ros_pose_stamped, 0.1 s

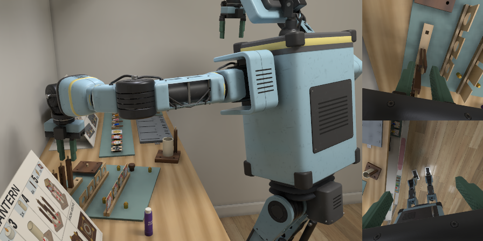R 417 -113 491, 0 0 -100, 0 -100 0, 110. L 341 681 136, 1 0 -100, -67 -74 0, 27. Base. Camera -634 963 578, 76 -57 -31, -60 -80 1
right_pose: {position: {x: 0.4170, y: -0.1132, z: 0.4908}, orientation: {x: -1.000, y: 0.000, z: -0.001, w: 0.000}}
right_gripper: {position: 0.1100}
left_pose: {position: {x: 0.3414, y: 0.6810, z: 0.1358}, orientation: {x: -0.933, y: 0.359, z: -0.003, w: 0.001}}
left_gripper: {position: 0.0270}
base: {forward: 0.0000, left: 0.0000, turn_left: 0.000}

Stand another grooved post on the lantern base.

right_pose: {position: {x: 0.4172, y: -0.1132, z: 0.4906}, orientation: {x: -1.000, y: 0.000, z: -0.001, w: 0.000}}
left_pose: {position: {x: 0.3424, y: 0.6813, z: 0.1218}, orientation: {x: -0.933, y: 0.359, z: -0.004, w: 0.001}}
base: {forward: -0.0001, left: 0.0000, turn_left: 0.000}
